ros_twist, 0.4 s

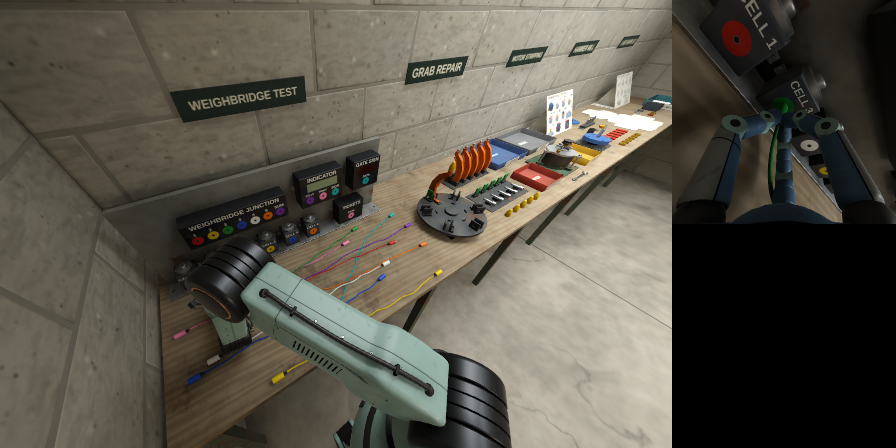R 623 277 894, 99 0 -16, 8 -87 48, 2, tips 0 -10 146, 3 2 144, -10 6 147. Base. Camera 38 167 1567, 62 -38 -69, -52 -85 0

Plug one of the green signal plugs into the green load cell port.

twist: {linear: {x: -0.025, y: 0.001, z: -0.001}, angular: {x: 0.00, y: 0.00, z: 0.00}}
gripper: {position: 0.000}
thumb: {thumb_x: 0.000, thumb_y: 0.003, thumb_z: -0.002}
index: {index_x: -0.003, index_y: -0.003, index_z: -0.002}
middle: {middle_x: 0.000, middle_y: 0.000, middle_z: 0.000}
cmd_vel: {linear: {x: 0.000, y: 0.000}, angular: {z: 0.000}}
